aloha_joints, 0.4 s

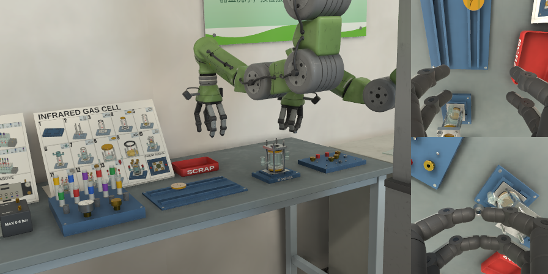R joints -19 -5 48 74 127 142 20, 500 -42 146, 11 7 -99, -58 82 0, 6, tips 19 -12 131, 18 10 131, -18 6 129, -18 -6 129. L joints 4 4 64 43 123 144 -61, 561 232 180, 1 0 -100, 100 -1 1, 74, tips 19 45 146, 18 -45 147, -18 -45 146, -18 45 146. Torso joints 819. Base. Camera -702 881 467, 87 -44 -21, -46 -89 -5
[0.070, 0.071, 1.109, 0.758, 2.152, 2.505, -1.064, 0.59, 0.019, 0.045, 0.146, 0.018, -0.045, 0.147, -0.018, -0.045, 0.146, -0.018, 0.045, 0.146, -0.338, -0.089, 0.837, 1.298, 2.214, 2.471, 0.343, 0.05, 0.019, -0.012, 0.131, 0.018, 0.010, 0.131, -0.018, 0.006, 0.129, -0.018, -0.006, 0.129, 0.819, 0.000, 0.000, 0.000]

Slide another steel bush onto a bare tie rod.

[0.070, 0.068, 1.112, 0.759, 2.152, 2.506, -1.065, 0.59, 0.019, 0.045, 0.146, 0.018, -0.045, 0.147, -0.018, -0.045, 0.146, -0.018, 0.046, 0.146, -0.510, 0.151, 0.681, 1.174, 2.254, 2.379, 0.585, 0.00, 0.019, -0.008, 0.129, 0.018, 0.003, 0.127, -0.018, 0.003, 0.127, -0.018, -0.003, 0.127, 0.819, 0.000, 0.000, 0.000]
